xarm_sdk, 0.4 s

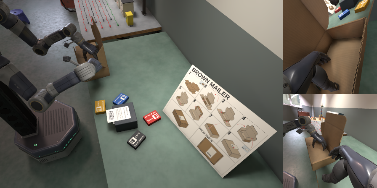R 488 -237 143, -25 43 -87, 67 72 16, 64, tips 15 8 124, 22 87 126, 4 86 125, -12 86 122, -28 89 109. L 520 2 17, 2 0 -100, -79 62 -2, 83, tips 15 2 124, 21 -96 126, 4 -95 125, -12 -96 122, -28 -97 106. Base. Camera 517 -1041 838, 21 61 -77, 94 -33 0
right.set_servo_cartesian([487.9, -237.4, 143.4, 169.2, -28.3, 142.4])
right.set_gripper_position(568)
right.move_thumb(14.7, 7.7, 124.5)
right.move_index(21.8, 87.4, 125.7)
right.move_middle(4.0, 86.1, 125.3)
right.move_ring(-12.4, 86.2, 121.6)
right.move_little(-28.1, 88.9, 109.2)
left.set_servo_cartesian([519.7, 1.8, 16.8, -179.1, 0.7, -128.0])
left.set_gripper_position(732)
left.move_thumb(14.6, 2.4, 124.3)
left.move_index(21.3, -96.1, 125.6)
left.move_middle(4.1, -94.5, 125.5)
left.move_ring(-12.4, -96.3, 121.8)
left.move_little(-27.6, -97.3, 105.9)
base.move(0.0, 0.0, 0.0)

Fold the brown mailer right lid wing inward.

right.set_servo_cartesian([433.6, -213.3, 137.3, 175.4, -18.5, 141.4])
right.set_gripper_position(600)
right.move_thumb(14.7, 5.2, 124.4)
right.move_index(20.8, 87.8, 125.5)
right.move_middle(4.0, 88.6, 125.3)
right.move_ring(-12.4, 89.0, 121.6)
right.move_little(-28.0, 90.5, 109.2)
left.set_servo_cartesian([518.4, 2.8, 4.6, -181.1, 0.3, -127.9])
left.set_gripper_position(758)
left.move_thumb(16.0, 1.0, 124.9)
left.move_index(20.8, -96.1, 125.5)
left.move_middle(3.1, -103.0, 126.5)
left.move_ring(-12.4, -96.4, 121.1)
left.move_little(-29.0, -98.2, 105.4)
base.move(0.1, -0.1, 0.0)
